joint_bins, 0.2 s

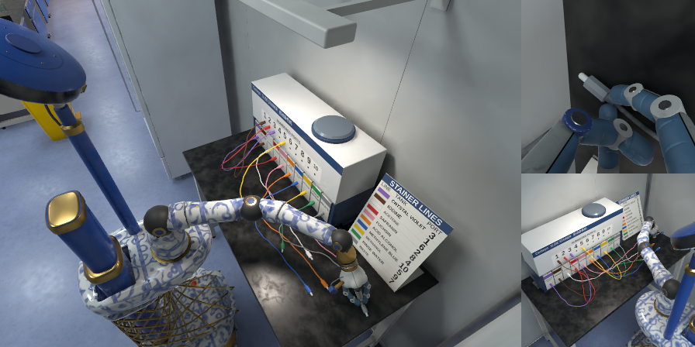R joints 16 86 -87 45 -109 -59 57, 578 -533 858, 7 -56 -83, 42 77 -49, 19, tips 0 28 101, 9 5 147, -12 7 147. Torso joints 482. Base. Camera 114 -739 1892, 31 64 -70, 88 -47 -3

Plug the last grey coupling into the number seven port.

128 128 128 128 128 128 128 48 128 128 128 129 127 127 131 126 128 128 128 128 128
